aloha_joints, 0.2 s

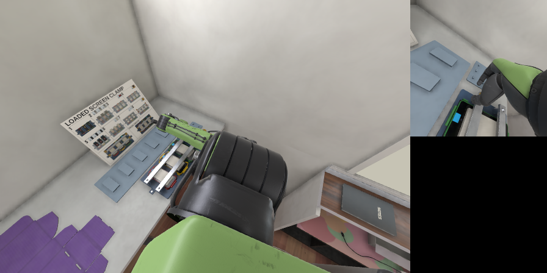R joints 10 36 72 -84 92, 423 -541 68, 3 2 -100, -16 -99 -2, 18, tips 15 23 124, 15 69 126, 6 44 74, -10 40 66. Torso joints 834. Base. Head -68 53. Camera 79 -69 781, 22 -56 -79, -93 -37 0
[0.172, 0.635, 1.258, -1.472, 1.614, 0.19, 0.015, 0.023, 0.124, 0.015, 0.069, 0.126, 0.006, 0.044, 0.074, -0.010, 0.040, 0.066, 0.834, 0.000, 0.000, 0.000, -1.191, 0.918]

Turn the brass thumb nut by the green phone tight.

[0.140, 0.614, 1.338, -1.518, 1.647, 0.16, 0.016, 0.025, 0.124, 0.015, 0.069, 0.126, 0.006, 0.044, 0.074, -0.010, 0.040, 0.066, 0.834, 0.000, 0.000, 0.000, -1.188, 0.918]
